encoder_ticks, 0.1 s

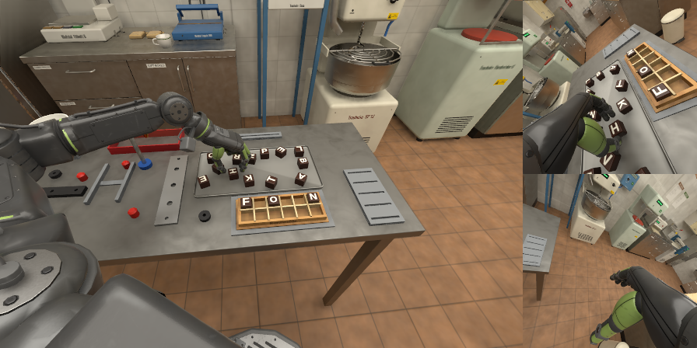R joints 144 77 -97 101 95 -99 24, 391 -412 349, 0 0 -100, 100 0 0, 96, tips 15 -12 123, 21 106 124, 4 106 125, -13 107 122, -28 104 102. L joints 70 77 -73 107 100 -54 -25, 452 308 43, 0 -1 -100, -66 75 -1, 37, tips 15 -21 125, 24 -73 126, 7 -73 126, -10 -40 66, -21 -39 60. Torso joints 395. Base. Head 27 47. Camera 93 36 485, 61 31 -73, 45 -89 0
3681,2927,947,3194,3133,926,2317,96,15,-12,123,21,106,124,4,106,125,-13,107,122,-28,104,102,2840,2921,1217,3261,3182,1439,1766,37,15,-21,125,24,-73,126,7,-73,126,-10,-40,66,-21,-39,60,395,0,0,2048,2350,2577

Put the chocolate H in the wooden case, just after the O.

3681,2927,947,3194,3133,926,2317,96,15,-12,123,21,106,124,4,106,125,-13,107,122,-28,104,102,2828,2921,1213,3258,3177,1454,1758,37,15,-21,125,24,-73,126,7,-73,126,-10,-40,65,-21,-39,60,395,0,0,2048,2350,2577
